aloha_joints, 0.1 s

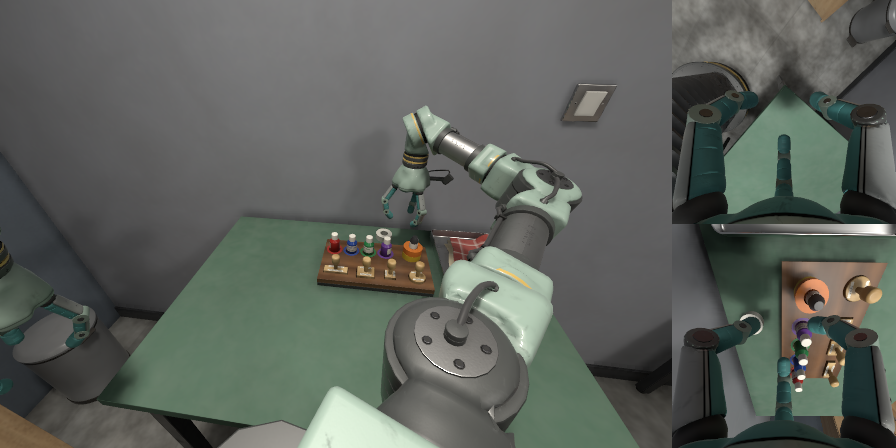R joints 86 107 -74 84 -136 128 29, 205 -711 139, 0 0 -100, 13 99 0, 61, tips 0 -39 146, 34 19 146, -34 19 146. L joints 106 1 -93 76 -125 118 39, 533 -41 183, 16 13 -98, 98 6 17, 67, tips 0 41 146, 36 -21 147, -36 -21 146. Torso joints 261. Base. Head -60 34. Camera 68 -81 534, 41 -71 -57, -87 -50 0
[1.846, 0.013, -1.627, 1.328, -2.174, 2.057, 0.678, 0.47, 0.000, 0.041, 0.146, 0.036, -0.021, 0.147, -0.036, -0.021, 0.146, 1.506, 1.863, -1.295, 1.458, -2.368, 2.228, 0.499, 0.43, 0.000, -0.039, 0.146, 0.034, 0.019, 0.146, -0.034, 0.019, 0.146, 0.261, 0.000, 0.000, 0.000, -1.052, 0.601]

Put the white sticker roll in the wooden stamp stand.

[1.846, 0.013, -1.627, 1.328, -2.173, 2.057, 0.678, 0.47, 0.000, 0.042, 0.146, 0.036, -0.021, 0.147, -0.036, -0.021, 0.146, 1.504, 1.775, -1.284, 1.327, -2.408, 2.236, 0.639, 0.43, 0.000, -0.039, 0.146, 0.033, 0.019, 0.146, -0.034, 0.019, 0.146, 0.261, 0.000, 0.000, 0.000, -1.052, 0.601]
